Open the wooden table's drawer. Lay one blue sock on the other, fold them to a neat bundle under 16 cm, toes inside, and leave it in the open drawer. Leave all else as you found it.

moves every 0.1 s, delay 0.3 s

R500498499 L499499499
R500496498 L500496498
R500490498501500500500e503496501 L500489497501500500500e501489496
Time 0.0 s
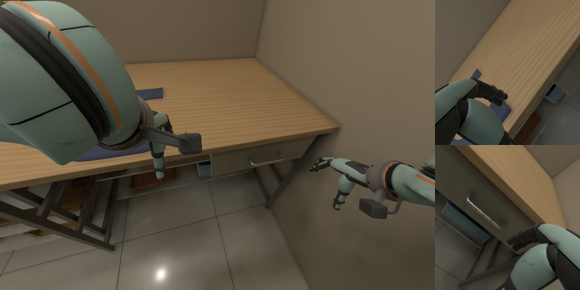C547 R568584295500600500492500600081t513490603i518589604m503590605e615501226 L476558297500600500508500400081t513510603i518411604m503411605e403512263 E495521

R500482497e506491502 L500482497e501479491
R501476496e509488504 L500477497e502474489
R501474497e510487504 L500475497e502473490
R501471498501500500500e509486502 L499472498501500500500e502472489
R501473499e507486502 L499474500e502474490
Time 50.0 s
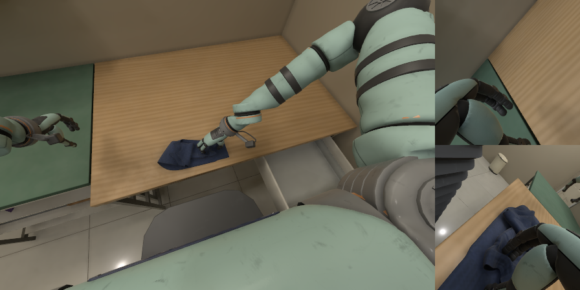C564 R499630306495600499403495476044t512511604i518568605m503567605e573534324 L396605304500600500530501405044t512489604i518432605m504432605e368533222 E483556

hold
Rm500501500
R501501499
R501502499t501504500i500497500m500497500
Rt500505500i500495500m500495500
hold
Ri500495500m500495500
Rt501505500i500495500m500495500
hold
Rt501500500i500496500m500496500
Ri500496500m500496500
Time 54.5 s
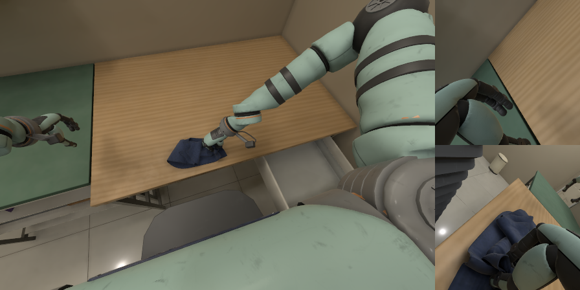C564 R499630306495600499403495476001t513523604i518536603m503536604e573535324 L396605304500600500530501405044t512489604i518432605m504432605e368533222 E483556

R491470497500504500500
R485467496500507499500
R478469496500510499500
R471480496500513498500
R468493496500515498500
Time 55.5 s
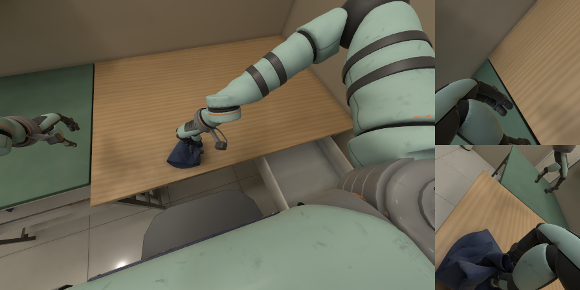C564 R480616304500600499400500506001t512523604i518536603m503537605e565533325 L396605304500600500530500405044t512489604i518432605m504432605e368533222 E483556

R498512498501501501500
hold
R501501499500500500500
hold
hold
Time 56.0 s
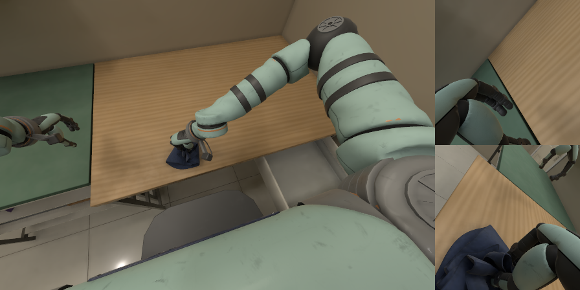C564 R475625303500600500401500513001t512523604i518536603m503537605e558546327 L396605304500600500530501405044t512489604i518432605m504432605e368533222 E483556

hold
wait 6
R504499500500500503500
R506499500501500504500t504534486i497484490m501493494
R503499500501500503500t502518496i499501499m500505499
R498499501t501510500i500508502m500508500
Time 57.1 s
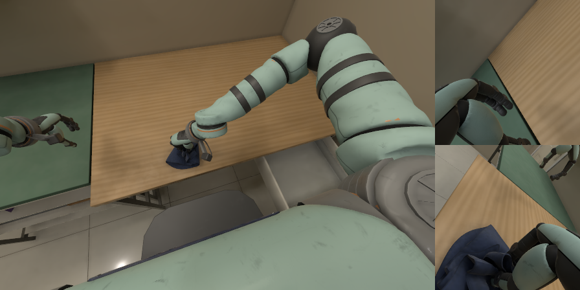C564 R475625303499600500401499513001t512523604i518536603m503537605e558547327 L396605304500600500530500405044t512489604i518432605m504432605e368533222 E483556

R495500501t500502500i500516502m500514500
R494500500t500504500i500509500m500508500
R495500500t500497500i500512499m500512500
R495500500t501498500i500506499m500504501
R495499500t501491500i500510499m500509500
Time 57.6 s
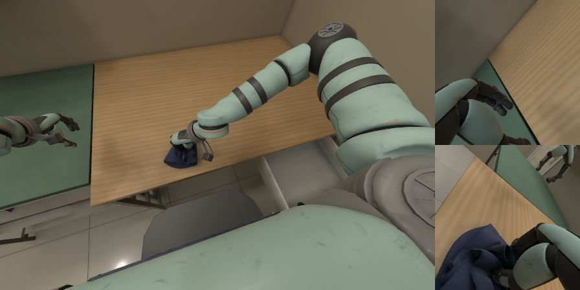C564 R474625304496600501401496513007t512528604i518548606m503548605e559549327 L396605304500600500530500405044t512489604i518432605m504432605e368533222 E483556

R495499500t501493500i500506500m500505501
R494500500t501487500i500511499m500511500e492498501
R494500501500500500500i500504501
R494501501499500496500t501486499i500505501m501513500
R494502500499500492500t501483498i500508501m501516499
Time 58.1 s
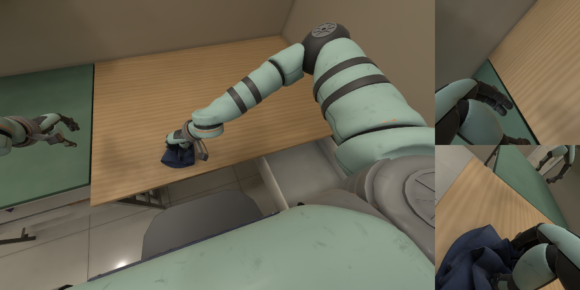C564 R470625304496600501401496513023t513523604i518559604m503557605e556549327 L396605304500600500530500405044t512489604i518432605m504432605e368533222 E483556

R496504499499500491500t501478497i500513500m501521498
R499505499499500491500t500478498i500515500m500512500
R500504500499500491500t500484498i500513499m499503501
R501504500499500492500i500506499m499496501
Rt500497500i500499500
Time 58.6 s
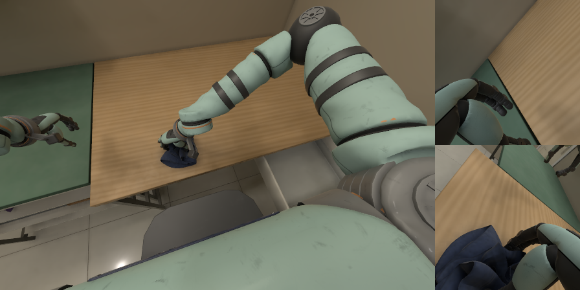C565 R468627305508600499401508513063t513501602i518572605m504579604e547543326 L396605304500600500530500405044t512489604i518432605m504432605e368533221 E483556

R501499499500500499500t500502501
Rt500505502i500497501
Rt500507502
Rt500508501
Rt500508501
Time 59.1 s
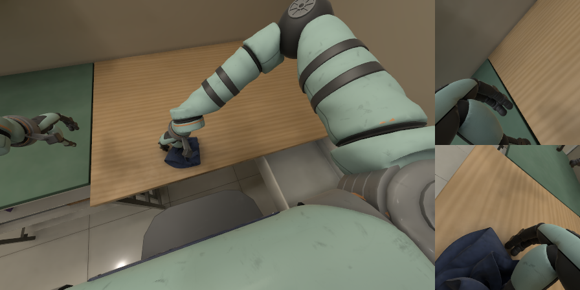C565 R468628305517598498402517513076t513490602i518579605m503578605e540539325 L396605304500600500530500405044t512489604i518432605m504432605e368533221 E483556

Rt500508501
Rt500507501
Rt500507501
hold
Rt500506500
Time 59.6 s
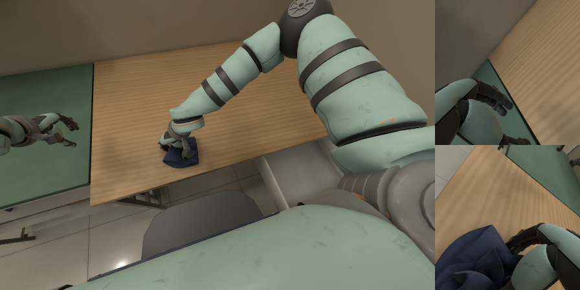C565 R468628305517598498402518513067t513498604i518578605m503578605e540539325 L396605304500600500530500405044t512489604i518432605m504432605e368533222 E483556

hold
Rt499506500
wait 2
R502500500500500500500t500505501i500496500m500495501
R502501500500500499500t500507501
R502501499500500499500i500496500m500495501
R503500499499500499500i500496500m500495500
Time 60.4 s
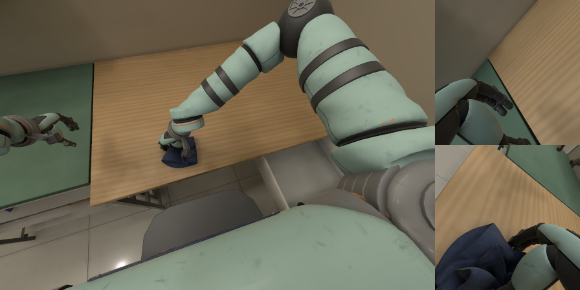C565 R468628305518598498402518513063t512503604i518578605m503578605e540539325 L396605304500600500530500405044t512489604i518432605m504432605e368533222 E483556

R503500500499500498500t500505500i500496500m500495500
R502500500500500498500t501507500i500493500m500495500
R502500499500500498500t500504500i500495500m500495500
R503500499500500498500t500507500i500495500m500494500
R503500499500500497500t500510500i500495500m500494500
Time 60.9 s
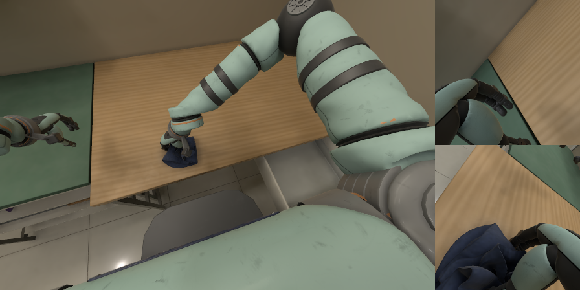C565 R469628304521598497403522513053t512506605i518572605m503570606e539537325 L396605304500600500530500405044t512489604i518432605m504432605e368533222 E483556

R503500499499500496500t500512500i500495500m500494500
R502500500499500496500t500511500i500495500m500494500
R502500500500500496500t500498500i500495500m500494500
R502501499500500495500i500494500m500494500
R502501499499500494500m500496499
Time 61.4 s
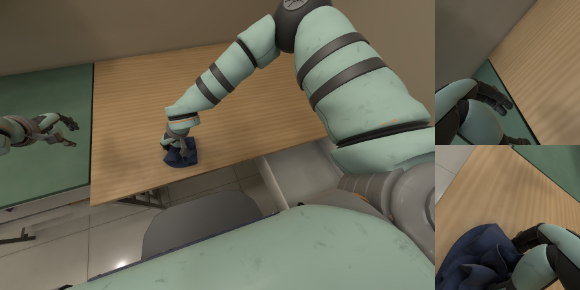C565 R470628304527596496405528513041t512511605i518566606m503563606e536535324 L396605304500600500530500405044t512489604i518432605m504432605e368533222 E483556

Ri500494500m500497499
Rt501509499i500496499m500496498
Rt502525496i500487496m500492497
Rt503539489i499479492m500488495
Rt504539486i499478491m500487495
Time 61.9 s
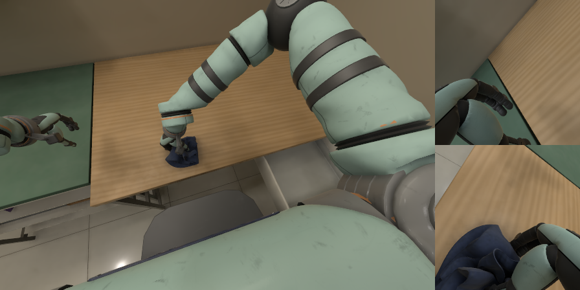C565 R470628304536593495408536513038t512507605i518559606m504557605e533534323 L396605304500600500530500405044t512489604i518432605m504432605e368533222 E483556

Rt504534486i499481492m501488496
Rt504532486m501489497
R501500500500500500500t505533485i500482492m501489496
Rt504535484i496481492m500487496
Rm500487495
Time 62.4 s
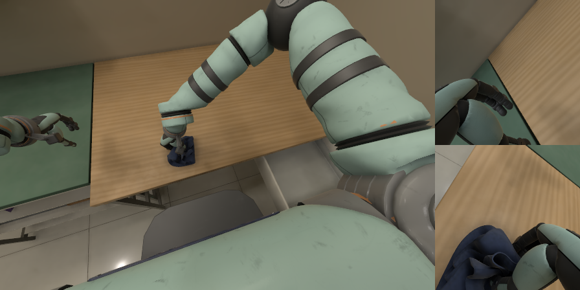C565 R470628304536593495408536513014t512522603i516548603m503548602e532534323 L396605304500600500530501405044t512489604i518432605m504432605e368533222 E483556

Rt504537483i496480491m500486495
Rt504538482i496479489m499485494
Ri497479489
Rt504539482i498478489
Rm500485493
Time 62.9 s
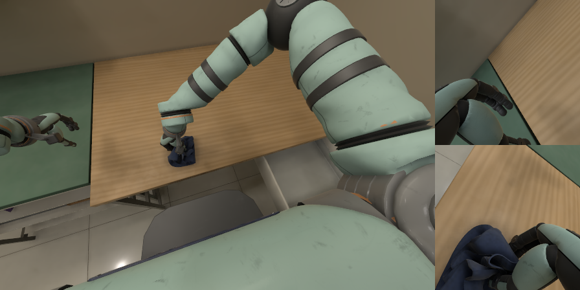C565 R470628304536593495408537513013t513521604i519546604m507546604e532534323 L396605304500600500530500405044t512489604i518432605m504432605e368533222 E483556

Rt505540481i498477488
Rt505541481m501485493
Ri499477487m501484492
Ri498477487
Rt505542480i498476487
R501497499
R501493499
R502485499t505543480m500484491
